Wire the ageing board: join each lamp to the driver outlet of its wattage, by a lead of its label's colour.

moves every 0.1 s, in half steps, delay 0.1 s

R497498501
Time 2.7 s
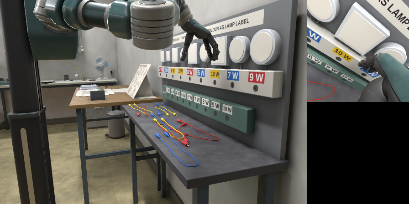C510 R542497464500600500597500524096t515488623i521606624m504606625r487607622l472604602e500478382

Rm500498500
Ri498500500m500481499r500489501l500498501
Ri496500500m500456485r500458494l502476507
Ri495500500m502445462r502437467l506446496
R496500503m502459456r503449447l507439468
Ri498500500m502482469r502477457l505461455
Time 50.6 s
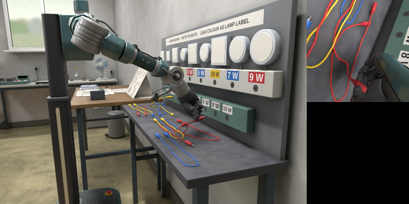C510 R545560469555575463512536592000t517536606i519557608m507545562r490543555l478542551e451477437

R510492516486466502500
R516494514486466502500
R522494514486466502500
R522496512490472500500
R520498510492482500500
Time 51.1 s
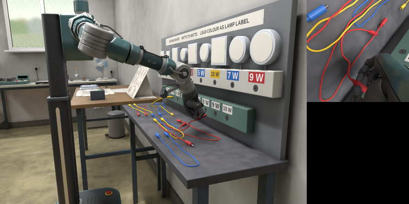C510 R549559473564573474482547586000t517536606i519557608m507545562r490543555l478542551e455481440

R510498504496490500500
hold
hold
hold
R504504500500502494500
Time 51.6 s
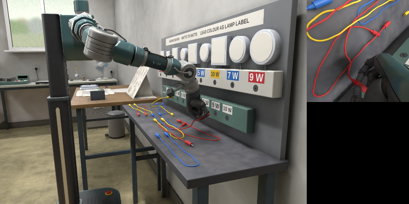C510 R552559474566572478474550583000t517536606i519557608m507545562r490543555l478542551e457484442

R512510498500504490500
R516508502500506490500
R518502506502504492500
R512498506
R504498504500500498500
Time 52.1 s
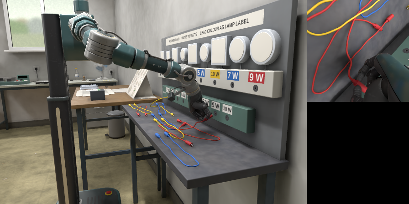C510 R555560474569568476479551584000t518536606i519557608m507545562r490543555l478542551e457486443

R498498502
hold
hold
hold
R500496504496500498500
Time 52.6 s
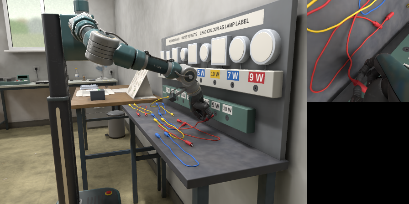C510 R557560474570567476480551584000t518536606i519557608m507545562r490543555l478542551e458486443

R504496506494500496500
R504496506
R504496506
R504494506
R504494506
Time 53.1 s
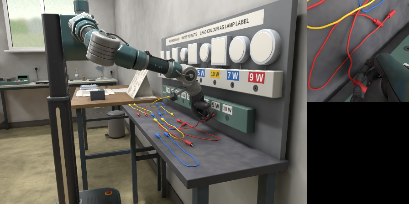C510 R558560475571566474481553583000t518536606i519557608m507545562r490543555l478542551e458487444

R502490508
R500488508t502512494i502488493
R498484510t502514492i502486491
R496486510t501517490i500484488
R496492508t502519488i498482487
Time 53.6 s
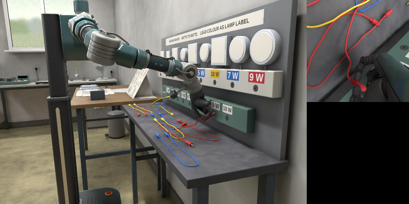C510 R559558476571565474481553583000t519536606i525556608m507545562r490543555l478542551e459486444

Rt503521487i502480485
Rt503523485i504478483
hold
R502490504
R496490502
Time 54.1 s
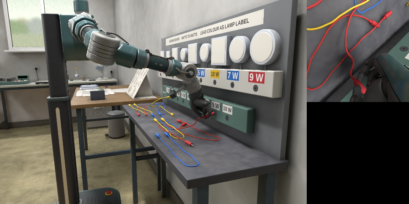C510 R558558476571566474481553582000t518536606i519558608m507545562r490543555l478542551e459486444

R490490500
R484494498
R482500496t502519488i504481487
R486498498t502515491i503485490m500501499r500501499l500501499
Rt501510494i502489493
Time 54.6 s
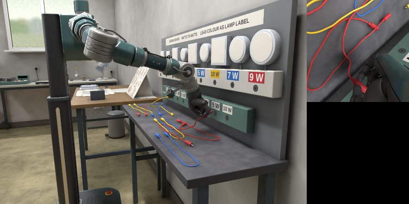C510 R555557476571565474481553583000t518536606i519557608m507545562r490543555l478542551e457484442

Rt501510495
Rm500500501l500499501
R500500500
R502504498498498502500
R506510496498496506500
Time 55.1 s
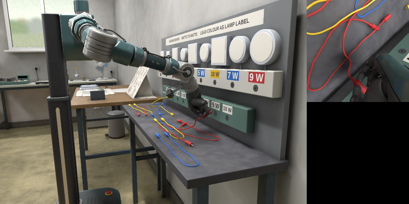C510 R555557476571566474481553582001t518536606i518557608m507546562r490544555l477542550e456484442

R506512496498494506500t501511494m500499500r500500501l501500500
R506512496496494506500
R506506498496496504500
R506502502498496502500
R506500502
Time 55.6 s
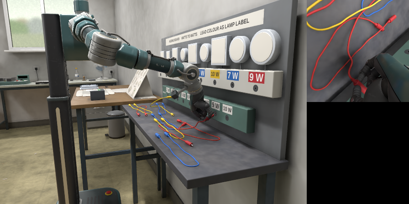C510 R558560474569568476474554580000t518536606i518557608m507545562r490543556l478542551e459487444

R506496504
R506494506
R504494508
R500492508t501512494i503488493
R498488510t501514492i503486491
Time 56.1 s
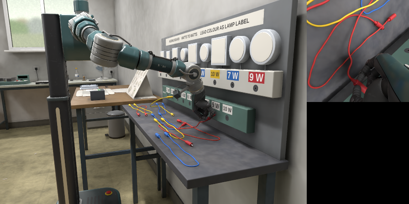C510 R559560475569569476474554580000t518536605i518557608m507545562r490543556l478542551e461488446

R496484510t501517490i504484489
R498482510t501519489i504482488
Rt502521487i505480486
Rt502523484i505478483
R502490506
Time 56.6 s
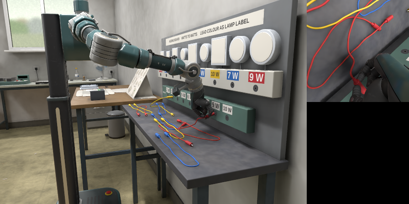C510 R558558476568569476473554580000t519536606i518557608m507545562r490543556l478542551e460487445

hold
hold
hold
hold
hold
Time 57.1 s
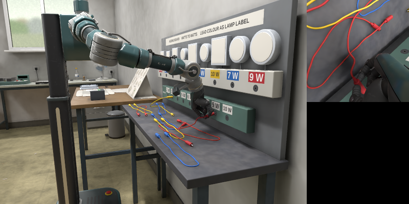C510 R558558476568569476473554580000t519536605i519557608m507545562r490543556l478542551e461487445

R504490506
R504488508
R506486508
R508486508
R510486510
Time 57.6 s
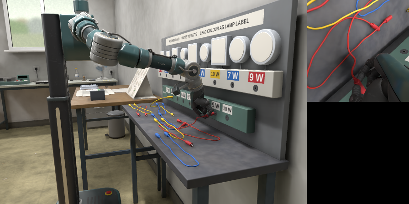C510 R558557477568569476473554579000t520536605i519558608m507545562r490543556l478542551e461487445

R514488510
R516488510
R518488510502500494500t499522485
R518486508504498492500t500522485
R520486508504496490500
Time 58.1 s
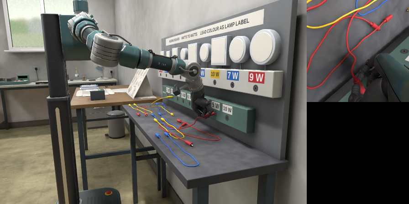C510 R558558477568569476473554579000t521537605i519558608m507545562r490543556l478542551e461488446

hold
hold
hold
hold
R510484504
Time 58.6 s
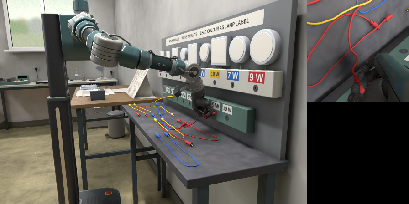C510 R560558478571567478473554580000t523537605i519558608m507545562r490543556l478542551e461488446

R506482504
R506480502
R506480502
hold
R512482504
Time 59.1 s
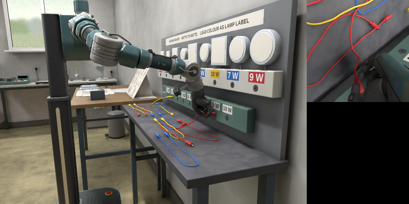C510 R559557478571567478473554579000t522537605i519558608m507545562r490543556l478542551e461487445

R514484506
R516484506
hold
Rt499520487
hold
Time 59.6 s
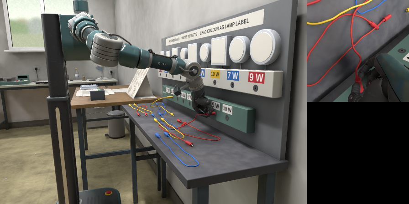C510 R560557478571568478473554580000t522538604i519559608m507545562r490543556l478542551e461487446

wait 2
R508492502
R502496502t499516491i504481488
R500496502t499506497i501493496
Rt500499500i501500500
Rt500499500i500501500
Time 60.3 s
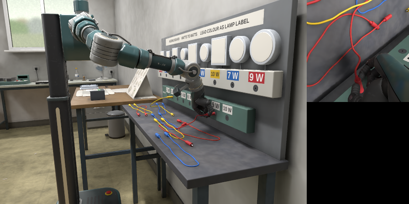C510 R559557478571567479473554580000t522537605i518558608m507545562r490543556l478542551e461487445

Rt500498500i500502500
Rt500498501i500502500
Rt500494501i500505499m500499502r500499501l500499501
Rt497494502i499505499m500499506r500499502l501497503
R498498502500500500500t496496500i499503499m500498507r500498506l500499505
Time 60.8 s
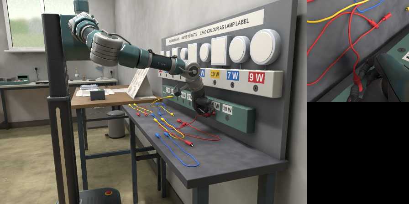C510 R560556478572566479474554580007t522532606i519564608m507544563r490543556l478541551e461487445

Rt496499500i499500500m500499507r500499504l501499506
Rm500500506r500498506l501499509
Rr500499505l501499508
R498500502t499499501r500499504l500500507
R494500500498504504500
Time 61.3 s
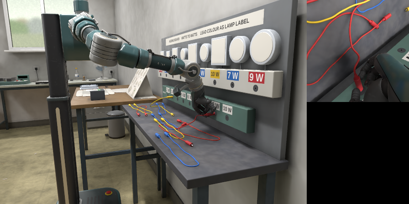C510 R560556478572566479474554580009t518530606i517565608m507543573r490540565l479538561e460487445

R488500498496506508500m499500501
R480500496494510514500l500501501
R476500494494512518500l500501499
R478498494494510516500l500501497
R482498496496508512500
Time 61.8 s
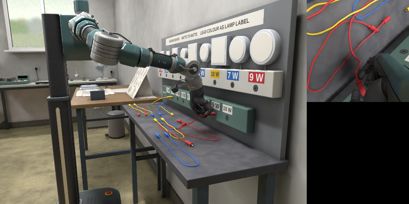C510 R556557476563573472474554580010t517529607i517565608m506543574r490540566l479540563e461486445

R488500498
Rl500499499
hold
Rl500499499
Rt500503500i500497500
R500498504t500505500i501495500
R502498506i501495500l501500499
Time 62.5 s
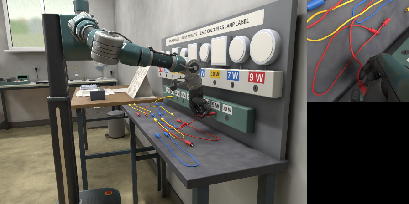C510 R554557476559575469474554580010t517529607i517565608m506543574r490540566l478539560e461486445

R500498506i501495500
Rt500502500i500495500
R498496504i500495500
Rt500502500i500494500
R500496502t500503499i500497499
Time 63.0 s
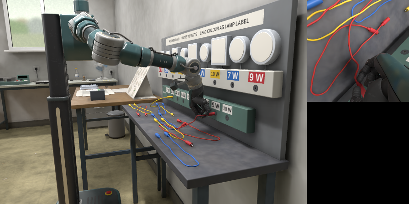C510 R555557476559575469474554580001t517535607i518557608m506543574r490540566l479539560e462486445

R502496500t501502498i501497498
R506496500t501508494i502491494m500500498r500501498l500500498
R508496502t502514491i503486491m501500497r500500497
R508496504i503487492r500500497l501500497
R508496506t501514493i502488493m500500497r500500497
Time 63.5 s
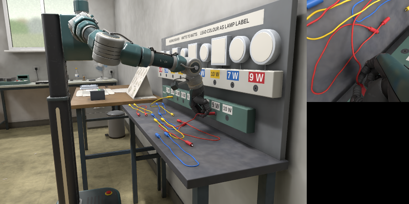C510 R555557476559575469473554580000t518536605i519553606m506543572r490540564l479539558e462487446

R512496506i502489494m500500497r500500497l501501497
R514496506m500500497r500500497
R512498506t501512494i502490494m500500497r500500497l500500498
R510496506t501513493i502488493m500500497r500501497l500500498
Rm500500497l500500498
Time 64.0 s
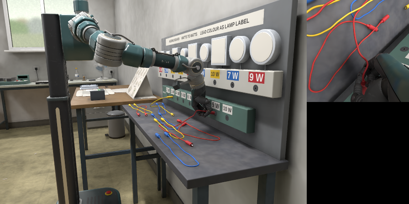C510 R557557477559575469473554580000t518540605i520550606m507543566r490540560l479540554e464488447

Rt502514492m500501498l500501498
Rt502515492i503487492r499501498
Rm500501499l500501499
hold
R500496502t501509494i502494494m500500502r500500502l500500501
Rt500499499i499506499m500499504r500499506l500499503
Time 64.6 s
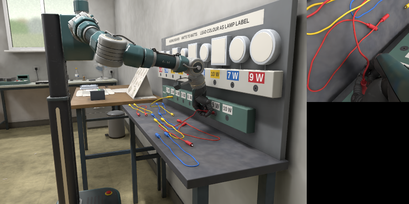C510 R558557477559574469473554580000t518540606i520549607m507545563r490542556l479541551e464488448

Rt500491501i498514501m500499509l500498507
R498498504t499489502i498514501m500499507
R498500506t500491502i499512501m500500505r500500502l500499505
R498500506t500496500i499507500m499500505r500500502l500500504
R500498506i500501500r500500502l500500504
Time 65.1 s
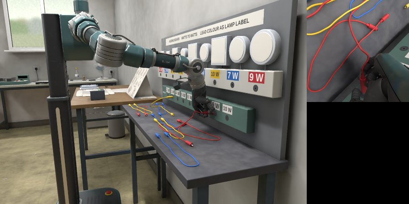C510 R558557477559574469474554580010t518530607i518566608m507543571r490540563l479538558e464488447

R498494508m500500502r500500502l500501503
R486480514500504502500r500500502
R472464516502510502500i500498500
R458466507506522506500i500499500
R450478495512536510500l500500499
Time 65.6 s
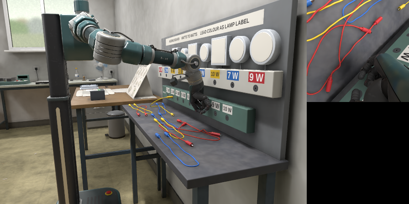C510 R554552479557575467477553582010t518529607i518565608m506543574r490541566l479539562e463486446

R446488485516544512500l500500498
R446494479518548512500
R446496479518550514500
R448496479518550514500
R454496481518550514500
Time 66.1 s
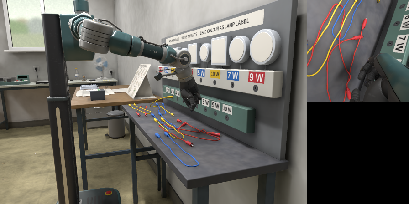C510 R539551474532586460509539592010t518529607i518565608m506543574r490541566l479539560e454477439

R460498481516550512500
R468498482516550512500
R476498486518550514500
R488498490518550514500
R496498492518550514500
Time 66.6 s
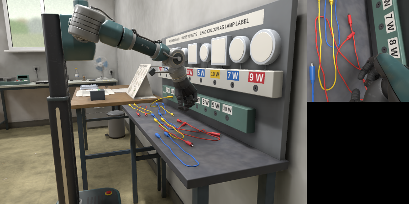C510 R529551469503594466547528584010t518529607i518565608m506543574r490541566l479539560e449468435

R506496494518550512500
R512496496516550512500
R516498500516550512500
R518498498518550514500
R520498498518550514500
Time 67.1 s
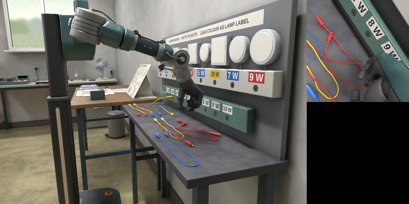C510 R531551469482597483576524561010t518529607i518565608m506543574r490541566l479539560e450470435

R520498498516550514500e514514508
R518498498516550512500
R516498498516550512500
R514500498516548514500
R516500498516548514500
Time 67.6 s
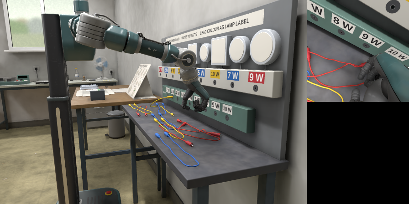C510 R536550469469594511593528525010t518529607i518565608m506543574r490541566l479539560e453473437

R516498498516550514500
R516498498516550514500
R516498498516550514500
R514500498516550514500
R512500498516550514500
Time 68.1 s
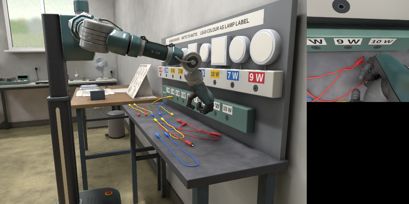C510 R542550469469585542589541483010t518529607i518565608m506543574r490541566l479539560e455477439

R512500498516550514500
R512500500516550514500
R512500500516550516500
R512500500516548516500
R512500500516548514500
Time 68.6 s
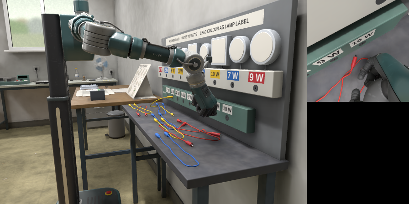C510 R546550469483574565567557453010t518529607i518565608m506543574r490541566l479539560e456479440

R512500502516550514500
R512500504516550514500
R518504510516548514500
R520506516516546514500
R518506518512538512500
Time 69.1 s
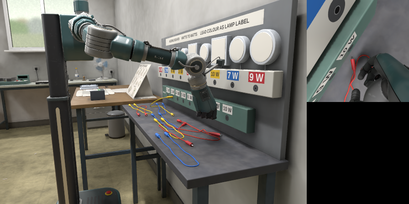C510 R552551470507562578534572439010t518529607i518565608m506543574r490541566l479539560e458481441

R512506514508528508500
R506502508504514504500
hold
hold
hold
R492500500492506496500t499494501i499505500
